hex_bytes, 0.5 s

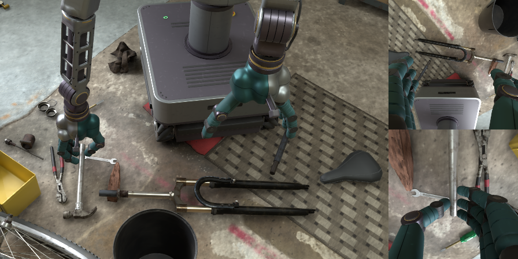R -345 1340 997, -7 100 4, -99 -6 -11, 16, tips 0 -22 232, 37 21 234, 0 22 234, -37 22 234. L 217 898 781, 0 100 0, -98 0 -20, 202, tips 0 120 232, 37 -117 234, 0 -117 234, -37 -117 234. Camera 1402, 5 76 65, 100 -7 0

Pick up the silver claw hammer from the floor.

3ED7E36E9821681868FED8008008008008008008008008008008008007FC7FA7FE8008007FF000800800800800800800800800800800800800
